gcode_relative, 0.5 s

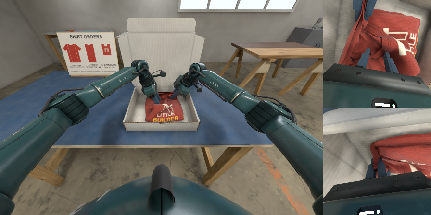R 638 -64 44, 23 48 -85, -96 -1 -26, 7. L 583 18 45, -1 -38 -92, -100 -1 1, 40. Base. Head 0 42. Camera 113 0 424, 74 0 -67, 0 -100 0

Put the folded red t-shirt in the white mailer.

T1 G91 G1 X0.0 Y0.0 Z0.0 A0.0 B0.0 C0.0 S4.3
T2 G91 G1 X0.2 Y0.1 Z-7.4
